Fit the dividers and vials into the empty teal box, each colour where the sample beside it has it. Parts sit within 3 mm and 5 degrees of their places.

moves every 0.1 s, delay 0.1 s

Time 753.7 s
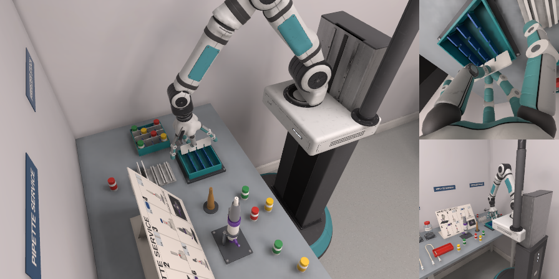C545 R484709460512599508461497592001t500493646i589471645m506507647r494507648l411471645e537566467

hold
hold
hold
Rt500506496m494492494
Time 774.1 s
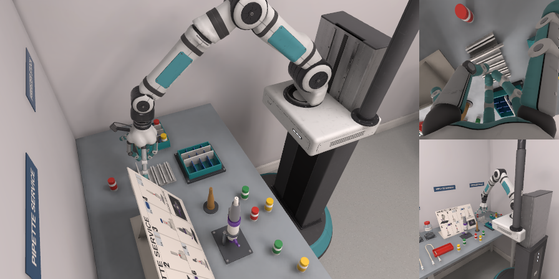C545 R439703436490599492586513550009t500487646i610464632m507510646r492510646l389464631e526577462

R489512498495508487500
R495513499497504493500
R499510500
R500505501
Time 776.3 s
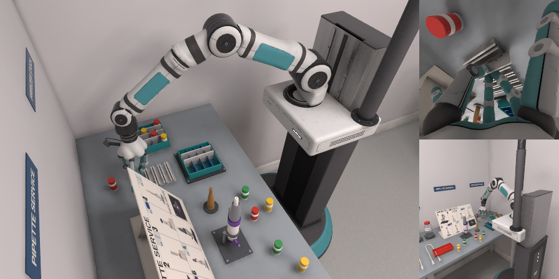C545 R434719434506599485592500539003t500491647i610464632m507508647r494507649l389464631e511598461

Rt500509494i495502504m495494495r506493493l506502505
Rt500509495i494502505m494493495r507492494l505502504
R501496501i496501503l504501503
R501486501i498501501
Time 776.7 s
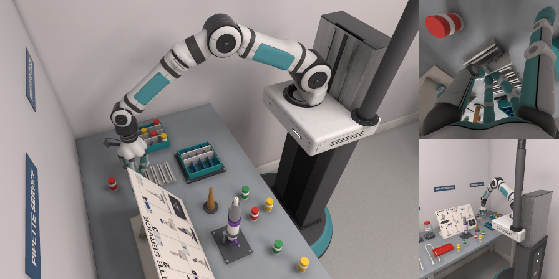C545 R434719434506599485592500539002t500493646i603467638m506507646r494507647l397467638e511598461

R503476501501499502500l501500500
R510474502504494511500
R519478503507488520500
R525482504506485524500i503499498
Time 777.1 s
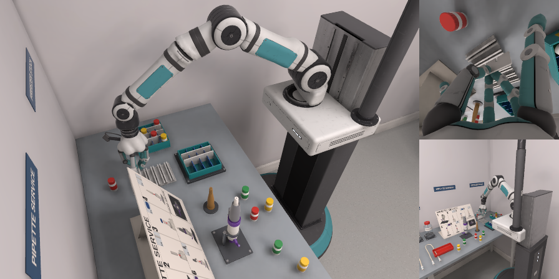C545 R435712435499599488590506543002t500493646i597469642m506507646r494507647l403468642e516589461

R527487505503482525500
R529489506502480524500
R532490508503478522500
R534491508505477520500
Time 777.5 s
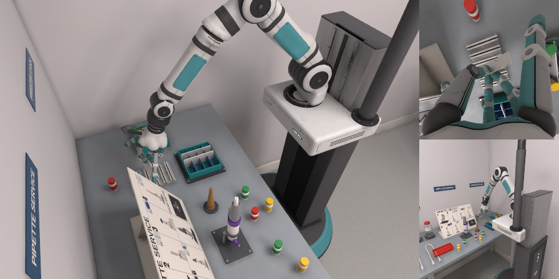C545 R446705436465593490568532566002t500493646i597469642m506507646r494507648l405469643e533570462

R535493508507476517500
R537494508511475511500
R538495509515474505500
R533497508514477500500
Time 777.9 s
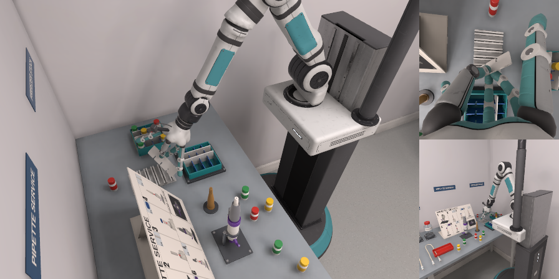C545 R461701439448584484530535589002t500493646i597469642m506507646r494507648l405469643e545562465

R526499506512481495500
R522500505512484492500
R519500505511486491500
R516500504508487490500
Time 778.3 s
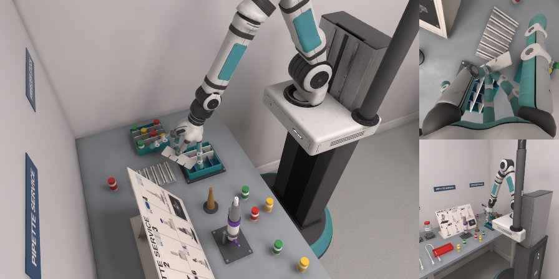C545 R475701442460591488499513599002t500493646i597469642m506507646r494507648l405469643e552558466

R515501503507488490500
R515502503507488489500
R515502503509487483500
R516504504511486477500
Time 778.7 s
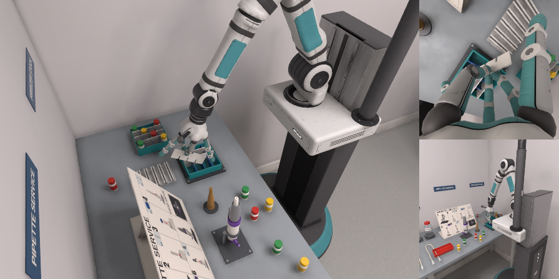C545 R482702443478597492481504598002t500493646i597469642m506507646r494507648l405469643e551558466

R514506503512487476500
R512508502512489477500
R508511502508492483500
R505513502504496490500
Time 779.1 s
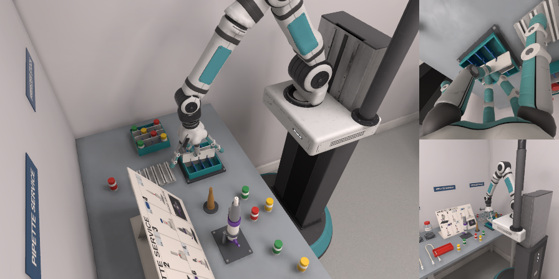C545 R488705444510599506464498593002t500493646i597469642m506507646r494507648l405469643e543563462

R503509502502499495500
hold
hold
Rm493494495
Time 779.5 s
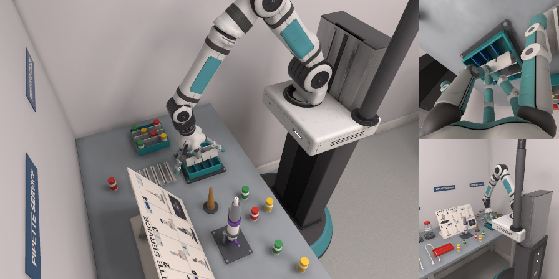C545 R490709444520597511461498592002t500493646i598469642m506507646r494507648l405469643e537568459

hold
hold
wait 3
R501500501499499500500
R501500501498498500500
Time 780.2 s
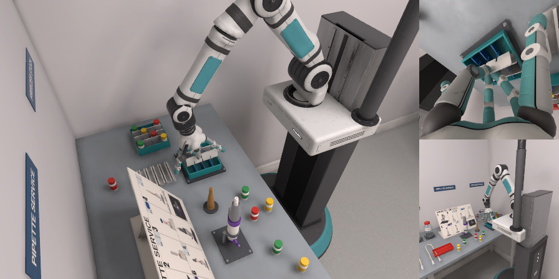C545 R490709444519598510461498592002t500493646i598469642m506508646r494507648l405469643e537568459

R500502501
R500503501
R500504501
R500503501
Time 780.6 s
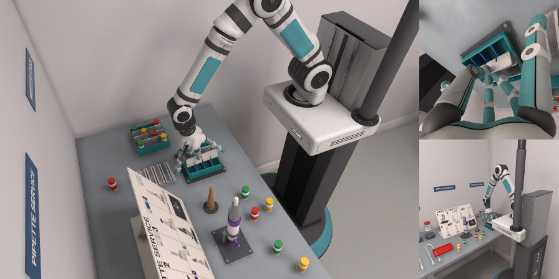C545 R490710444519598509459499591002t500493646i598469642m506508646r494507648l405469643e537568460

R500502500
R500500500
R499499500
R499499500500500501500
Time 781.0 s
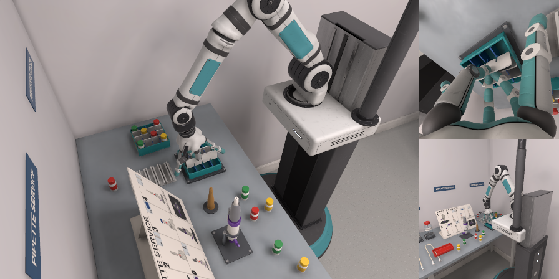C545 R489711444519598509459499591002t500493646i598469642m506508646r494507648l405469643e536569459

R500500501499499502500
R502501502498500503500
R503501502498500504500
R502501502499500504500
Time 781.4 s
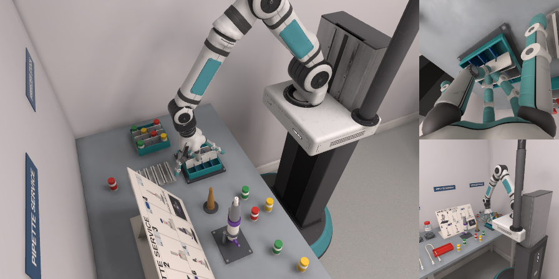C545 R489712444516598508459499591002t500493646i598469642m506508646r494507648l405469643e537568460

R502501501499500502500
R501501501
R500501501
hold
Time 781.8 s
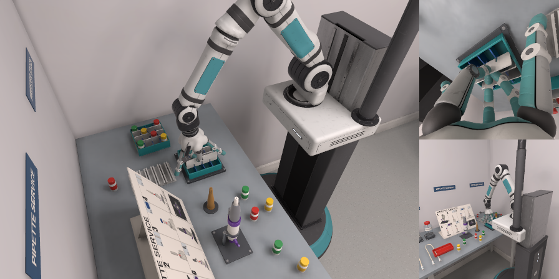C545 R490713444513599507459499591002t500493646i598469642m506508646r494507648l405469643e537568460

hold
hold
R501502501
R501504501
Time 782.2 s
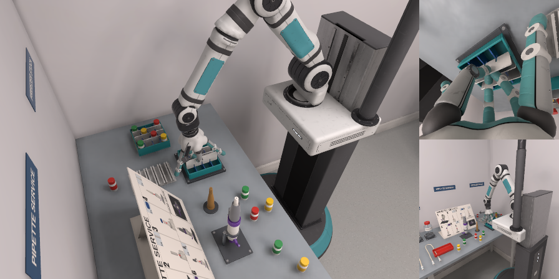C545 R490713444513599507459499591002t500493646i598469642m506508646r494507648l405469643e537568460

R501504501
R501504501
R501504501
R500504501
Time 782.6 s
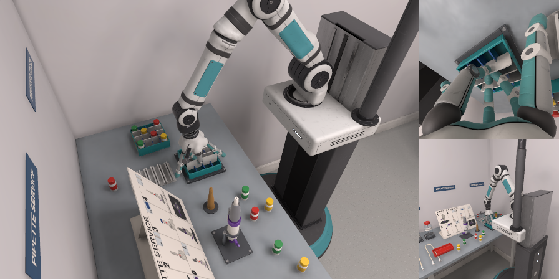C545 R490715444513599507459499591002t500493646i598469642m506508646r494507648l405469643e536569459

R500505501
R500506501m493493495r507493495
R500507501
R501507501
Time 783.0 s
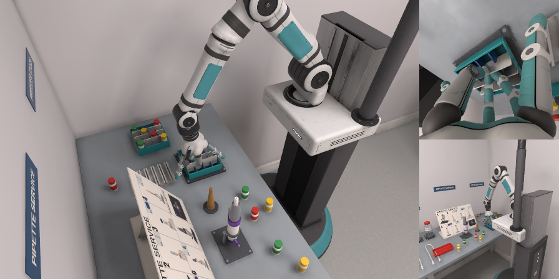C545 R490718444513599507459499591002t500493646i598469642m506508647r494508648l405469643e534571458

R501504501
R500502501
hold
hold
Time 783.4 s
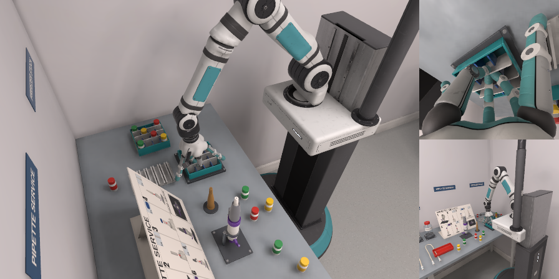C545 R490720444513599507459499591001t500493646i598469642m506508647r494508648l405469643e533572458

Rt499506497m495494496r506495496l496499498
Rt500502499i501500500m498498499r502498499l499500499
Rt500499500m500501500r500501500l501500500
Rr500501500
Rm501501500r500501500l503501502
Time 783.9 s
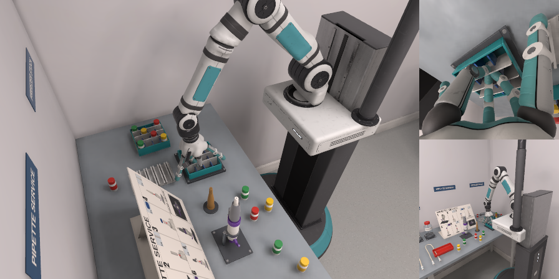C545 R490720444513599507459499591003t500492647i598469642m506508647r493508648l405469643e533572458

R501499501t500499499i499500501r500501499l501500501
Rt500496499i502499499m502502499r499502499l499500500
Rm501501499l497499498
Ri505498496m500501500l493498495
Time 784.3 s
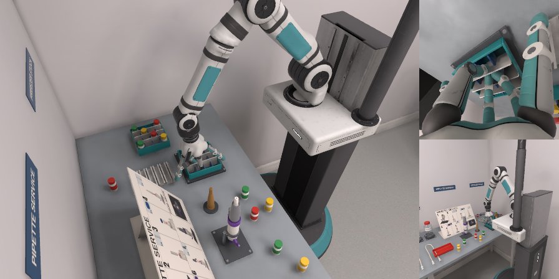C545 R490720444513599507459499591008t500489646i599468641m508510646r492510647l405469643e533572458

Rt500499501i508497493l493498495
Rr501500500l487496491
hold
R501497501i512496490r501499499l492498494
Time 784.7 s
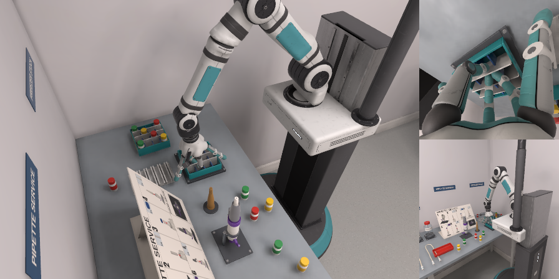C545 R490720444513599507459499591010t500487647i602467638m508511647r492511647l398467639e533571458

R501487501l491497492
R501477501499500502500t500499500i508497493m501501500r500501499
R503478501496498510500t500495500m503504500r497504500l494498494
R506484500492495517500t500492500m505506500r495507500l496499496
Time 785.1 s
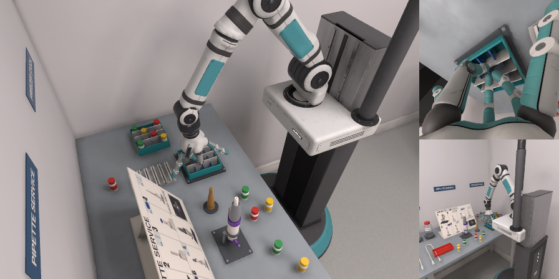C545 R490713444510599505459499591011t500487647i611464630m508511647r492511646l391465633e537568460

R513484494493486514500t500490500i501500499m506508500r494509500
R519482489497476509500
R523480485501471505500
R525479484502469503500i502500498
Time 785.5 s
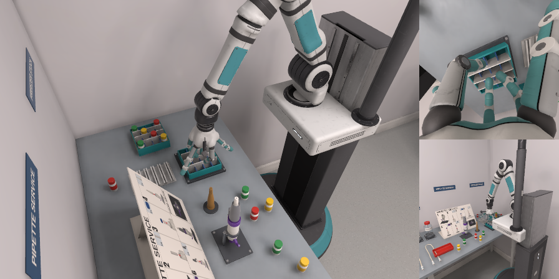C545 R497705439490599498432495573031t500476647i611464631m514519647r486519646l391465633e554557463

R525479484503468501500
R525480485504468500500
R525484485504468500500i503499497
R525488484504469499500
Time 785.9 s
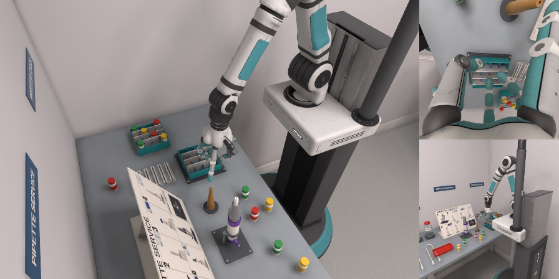C545 R508697431490599499405490531033t500476647i611464631m514519647r486520646l391465633e566553464

R524491484504469499500
R525495484504468499500i502499498
R525500484503468498500
R524504485503469497500
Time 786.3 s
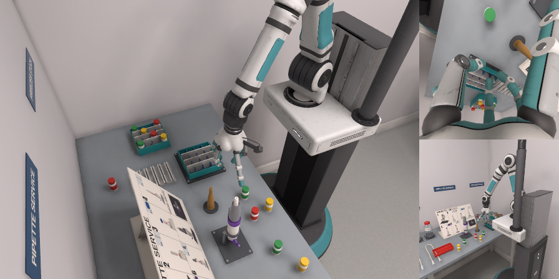C545 R517694424491600500401491488033t500476647i612464630m514519647r486520646l391465633e571552464

R524506485502469497500i500500499
R524507484501468496500
R523509485501469496500
R521512486501472496500i502499498
